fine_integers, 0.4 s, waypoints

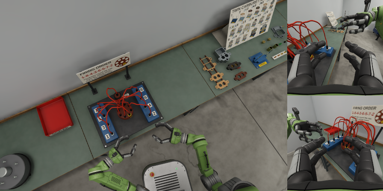R 463 89 300, 46 87 -17, 88 -47 0, 50, tips 19 -33 147, 18 33 147, -18 33 147, -18 -33 147. L 435 251 273, 50 -85 -18, -86 -50 0, 49, tips 18 33 146, 18 -33 147, -18 -33 147, -18 33 147. Base. Camera 355 220 1354, 31 -10 -95, -22 -98 3
46332,8898,30013,-17157,-10326,-14374,4961,1862,-3280,14668,1842,3282,14672,-1842,3294,14652,-1842,-3253,14699,43468,25089,27291,17481,-10037,14624,4941,1827,3265,14639,1842,-3275,14664,-1842,-3282,14694,-1842,3318,14688,0,0,0

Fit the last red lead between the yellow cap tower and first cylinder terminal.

done
